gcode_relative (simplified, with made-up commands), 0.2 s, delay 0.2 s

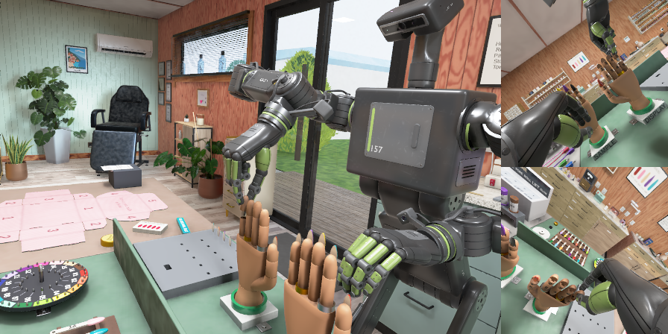R 529 -15 1037, 4 0 -100, 100 -5 4, 0, tips 15 36 124, 16 55 126, 7 45 63, -10 43 56, -22 41 51. L 451 177 940, 63 -19 -75, -72 21 -66, 8, tips 15 -36 124, 21 -58 125, 4 -58 125, -12 -58 122, -28 -60 109. Camera 858 461 1218, -57 -80 -21, -82 57 6

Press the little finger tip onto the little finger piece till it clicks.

T1 G91 G1 X1.5 Y-0.1 Z-0.8 A0.0 B0.8 C0.2 S0.0
T2 G91 G1 X0.0 Y0.0 Z0.0 A0.0 B0.0 C0.0 S7.5
